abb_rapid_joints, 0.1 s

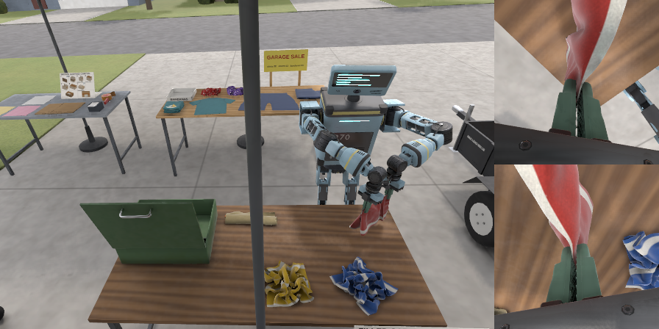R joints 107 -3 -114 51 -77 78 108, 577 -18 197, 8 -12 -99, 83 56 0, 3. L joints 111 28 -110 96 -83 73 11, 471 127 198, 1 -1 -100, -82 -58 0, 4. Torso joints 504. Base. Camera 1730 -520 1265, -83 -6 -56, -4 100 -5
T_ROB_R: MoveAbsJ [107.2,-3.2,-114.0,50.9,-77.2,78.0,107.9], vmax, fine, tool0;
T_ROB_R: g_MoveTo 3.2;
T_ROB_L: MoveAbsJ [110.9,28.4,-110.3,96.5,-82.9,72.9,10.6], vmax, fine, tool0;
T_ROB_L: g_MoveTo 4.1;
Set_torso [503.7];
Set_base [0.0,0.0,0.0];

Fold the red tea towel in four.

T_ROB_R: MoveAbsJ [107.2,-3.8,-114.3,50.3,-76.5,78.8,114.1], vmax, fine, tool0;
T_ROB_R: g_MoveTo 0.8;
T_ROB_L: MoveAbsJ [110.2,29.2,-109.9,93.4,-82.6,73.6,0.5], vmax, fine, tool0;
T_ROB_L: g_MoveTo 2.2;
